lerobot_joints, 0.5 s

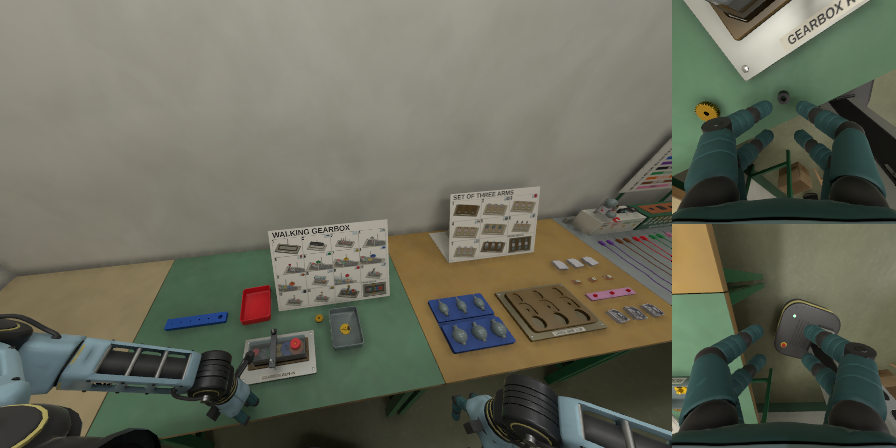R joints 52 76 -100 133 -132 65 49, 261 -255 129, -1 0 -100, -95 -32 0, 41, tips 19 -29 131, 19 28 131, -19 28 131, -19 -29 131. L joints 43 73 -107 121 -142 52 -31, 213 287 47, -5 1 -100, -19 -98 0, 23, tips 19 20 131, 19 -20 131, -19 -20 130, -19 20 131. Torso joints 831. Base. Camera 134 17 780, 74 15 -65, 20 -98 0
{"right_j1.pos": 52.2, "right_j2.pos": 75.6, "right_j3.pos": -100.4, "right_j4.pos": 132.9, "right_j5.pos": -131.8, "right_j6.pos": 64.6, "right_j7.pos": 49.3, "right_grip.pos": 37, "right_thumb_x.pos": 18.8, "right_thumb_y.pos": -29.0, "right_thumb_z.pos": 131.3, "right_index_x.pos": 18.6, "right_index_y.pos": 28.4, "right_index_z.pos": 130.8, "right_middle_x.pos": -18.6, "right_middle_y.pos": 28.4, "right_middle_z.pos": 131.2, "right_ring_x.pos": -18.6, "right_ring_y.pos": -29.1, "right_ring_z.pos": 130.6, "left_j1.pos": 43.3, "left_j2.pos": 73.0, "left_j3.pos": -107.3, "left_j4.pos": 121.5, "left_j5.pos": -141.6, "left_j6.pos": 52.3, "left_j7.pos": -31.4, "left_grip.pos": 21, "left_thumb_x.pos": 18.7, "left_thumb_y.pos": 19.9, "left_thumb_z.pos": 130.9, "left_index_x.pos": 18.6, "left_index_y.pos": -19.7, "left_index_z.pos": 130.9, "left_middle_x.pos": -18.6, "left_middle_y.pos": -19.7, "left_middle_z.pos": 130.4, "left_ring_x.pos": -18.6, "left_ring_y.pos": 19.9, "left_ring_z.pos": 130.6, "t1.pos": 831.1, "forward.pos": 0.0, "left.pos": 0.0, "turn_left.pos": 0.0}

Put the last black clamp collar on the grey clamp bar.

{"right_j1.pos": 52.2, "right_j2.pos": 75.6, "right_j3.pos": -100.4, "right_j4.pos": 132.9, "right_j5.pos": -131.9, "right_j6.pos": 64.6, "right_j7.pos": 49.4, "right_grip.pos": 37, "right_thumb_x.pos": 18.8, "right_thumb_y.pos": -29.0, "right_thumb_z.pos": 131.3, "right_index_x.pos": 18.6, "right_index_y.pos": 28.7, "right_index_z.pos": 130.9, "right_middle_x.pos": -18.6, "right_middle_y.pos": 28.8, "right_middle_z.pos": 131.2, "right_ring_x.pos": -18.6, "right_ring_y.pos": -29.5, "right_ring_z.pos": 130.6, "left_j1.pos": 42.7, "left_j2.pos": 73.0, "left_j3.pos": -107.3, "left_j4.pos": 121.5, "left_j5.pos": -142.3, "left_j6.pos": 52.2, "left_j7.pos": -29.9, "left_grip.pos": 21, "left_thumb_x.pos": 18.7, "left_thumb_y.pos": 19.1, "left_thumb_z.pos": 130.8, "left_index_x.pos": 18.6, "left_index_y.pos": -19.8, "left_index_z.pos": 130.9, "left_middle_x.pos": -18.6, "left_middle_y.pos": -19.8, "left_middle_z.pos": 130.4, "left_ring_x.pos": -18.6, "left_ring_y.pos": 19.5, "left_ring_z.pos": 130.5, "t1.pos": 831.1, "forward.pos": 0.0, "left.pos": 0.0, "turn_left.pos": 0.0}
